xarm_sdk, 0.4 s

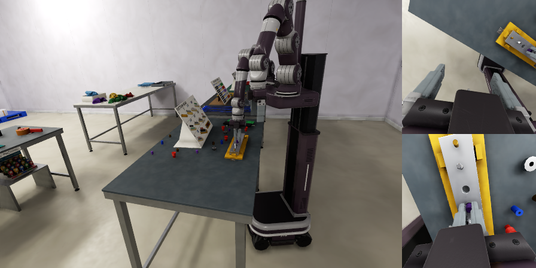R 323 134 56, 5 13 -99, 94 -34 0, 12. L 290 420 289, 0 0 -100, 0 -100 0, 94. Base. Camera 550 1304 569, 0 -93 -36, -100 3 -7
right.set_servo_cartesian([323.5, 134.2, 56.2, -180.0, -8.1, 70.1])
right.set_gripper_position(110)
left.set_servo_cartesian([290.3, 419.8, 288.8, 180.0, 0.0, 0.0])
left.set_gripper_position(850)
base.move(0.0, 0.0, 0.0)

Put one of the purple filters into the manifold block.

right.set_servo_cartesian([322.9, 133.7, 54.3, -180.0, -8.0, 70.2])
right.set_gripper_position(227)
left.set_servo_cartesian([290.3, 419.8, 288.7, 180.0, 0.0, 0.0])
